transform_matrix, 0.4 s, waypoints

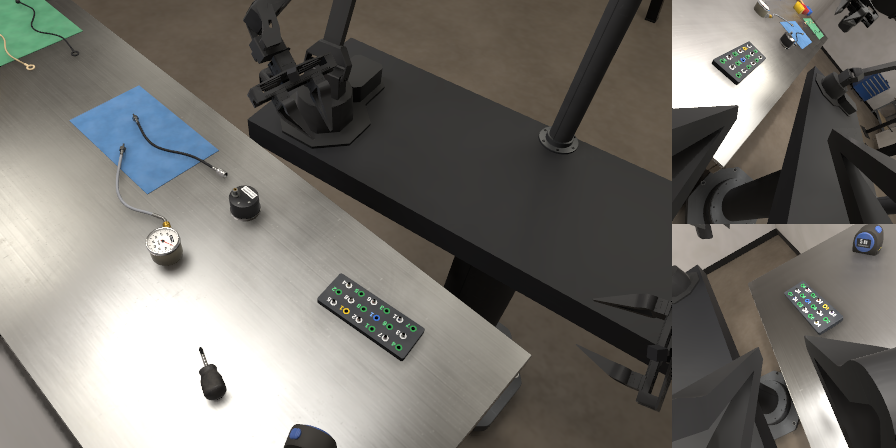R 317 -296 229, 23 78 -59, 93 -36 -10, 32. L 353 207 176, -4 -93 -36, -87 -15 47, 66. Camera 870 109 852, -52 -34 -79, -59 81 4
right matrix: 0.287 0.929 0.233 0.317 0.521 -0.355 0.776 -0.296 0.804 -0.102 -0.586 0.229; gripper: 0.032
left matrix: 0.488 -0.872 -0.036 0.353 -0.333 -0.147 -0.932 0.207 0.807 0.466 -0.362 0.176; gripper: 0.066

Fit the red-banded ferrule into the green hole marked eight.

right matrix: 0.266 0.959 0.099 0.375 0.844 -0.281 0.457 -0.183 0.466 -0.038 -0.884 0.140; gripper: 0.018
left matrix: 0.489 -0.872 -0.036 0.353 -0.332 -0.148 -0.932 0.207 0.807 0.467 -0.362 0.176
